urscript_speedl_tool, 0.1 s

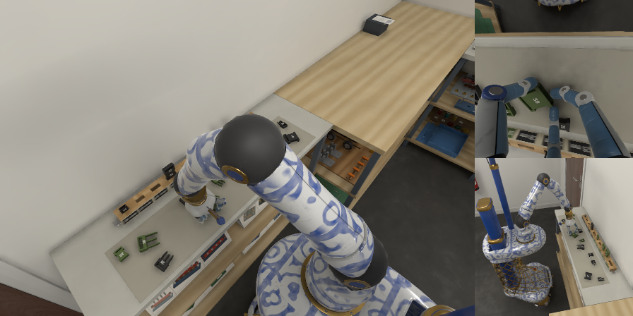R -118 780 415, 6 98 20, -96 11 -26, 38, tips 0 -39 146, 2 1 143, -34 20 146. Base. Camera 793, -2 77 64, 100 2 0

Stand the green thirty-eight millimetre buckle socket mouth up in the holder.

speedl(in_tool([0.000, 0.000, 0.000, 0.00, 0.00, 0.00]), a=5)
rq_move(198)
set_thumb([0.000, 0.025, 0.005])
set_index([0.000, 0.000, 0.000])
set_middle([0.020, -0.015, 0.005])
set_base([0.000, 0.000, 0.00])
